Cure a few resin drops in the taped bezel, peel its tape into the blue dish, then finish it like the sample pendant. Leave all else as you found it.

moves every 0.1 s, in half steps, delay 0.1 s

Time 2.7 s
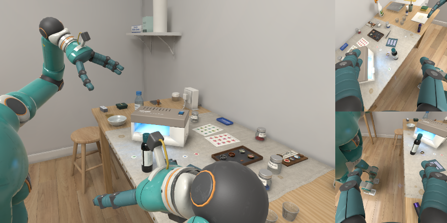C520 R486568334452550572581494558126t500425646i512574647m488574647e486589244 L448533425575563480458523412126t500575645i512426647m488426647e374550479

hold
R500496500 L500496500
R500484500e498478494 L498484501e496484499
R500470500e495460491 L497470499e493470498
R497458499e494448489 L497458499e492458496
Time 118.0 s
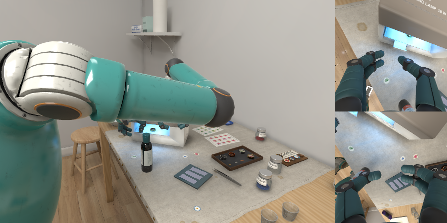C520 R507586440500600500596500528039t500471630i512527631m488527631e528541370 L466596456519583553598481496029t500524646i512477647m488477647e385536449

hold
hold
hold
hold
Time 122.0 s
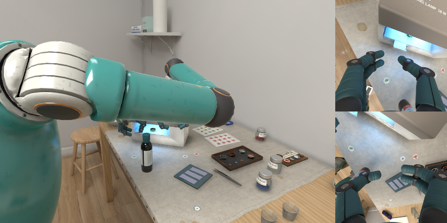C520 R507586440500600500596500528039t500471630i512527631m488527631e528541370 L466596456519583553598481496029t500524646i512477647m488477647e385536449

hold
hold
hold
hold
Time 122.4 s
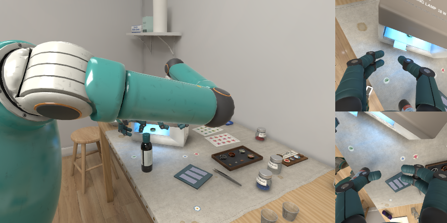C520 R507586440500600500596500528039t500471630i512527631m488527631e528541370 L466596456519583553598481496029t500524646i512477647m488477647e385536449

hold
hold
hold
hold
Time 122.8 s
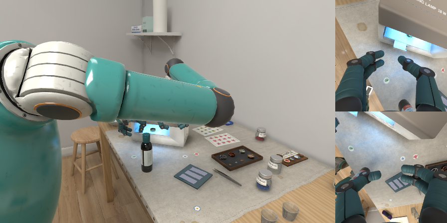C520 R507586440500600500596500528039t500471630i512527631m488527631e528541370 L466596456519583553598481496029t500524646i512477647m488477647e385536449

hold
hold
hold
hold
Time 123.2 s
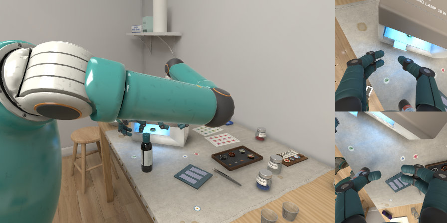C520 R507586440500600500596500528039t500471630i512527631m488527631e528541370 L466596456519583553598481496029t500524646i512477647m488477647e385536449

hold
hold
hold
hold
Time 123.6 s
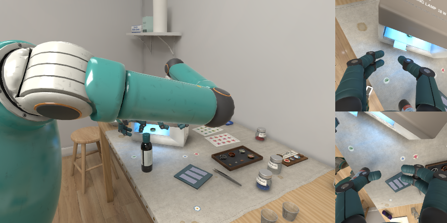C520 R507586440500600500596500528039t500471630i512527631m488527631e528541370 L466596456519583553598481496029t500524646i512477647m488477647e385536449

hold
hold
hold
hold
